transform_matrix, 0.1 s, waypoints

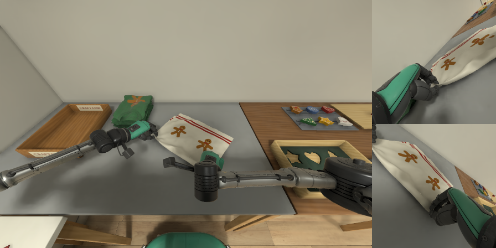R 367 -70 21, 5 -2 -100, 93 -36 5, 0, tips 16 44 122, 21 56 124, 4 57 124, -13 55 122, -28 57 109. L 536 156 21, 33 -28 -90, -72 54 -44, 0, tips 17 -44 122, 22 -58 126, 4 -55 124, -13 -51 122, -28 -54 110. Base. Head 0 36. Camera 150 0 481, 71 0 -70, 0 -100 0
right matrix: 0.363 0.931 0.048 0.367 0.932 -0.362 -0.020 -0.070 -0.002 0.052 -0.999 0.021; gripper: 0.000; thumb: 0.016 0.044 0.122; index: 0.021 0.056 0.124; middle: 0.004 0.057 0.124; ring: -0.013 0.055 0.122; little: -0.028 0.057 0.109
left matrix: -0.614 -0.716 0.333 0.536 -0.789 0.544 -0.284 0.156 0.022 -0.437 -0.899 0.021; gripper: 0.000; thumb: 0.017 -0.044 0.122; index: 0.022 -0.058 0.126; middle: 0.004 -0.055 0.124; ring: -0.013 -0.051 0.122; little: -0.028 -0.054 0.110
base: 0.000 0.000 0.000
head: -0.001 0.630

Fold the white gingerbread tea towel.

right matrix: 0.363 0.931 0.048 0.368 0.932 -0.362 -0.020 -0.073 -0.002 0.052 -0.999 0.037; gripper: 0.019; thumb: 0.015 0.030 0.124; index: 0.021 0.064 0.125; middle: 0.004 0.064 0.125; ring: -0.013 0.065 0.122; little: -0.028 0.067 0.109
left matrix: -0.626 -0.707 0.329 0.537 -0.780 0.555 -0.289 0.155 0.021 -0.437 -0.899 0.022; thumb: 0.018 -0.060 0.115; index: 0.020 -0.045 0.121; middle: 0.005 -0.051 0.123; ring: -0.013 -0.052 0.122; little: -0.028 -0.055 0.110
base: 0.001 0.000 0.000
head: -0.005 0.631
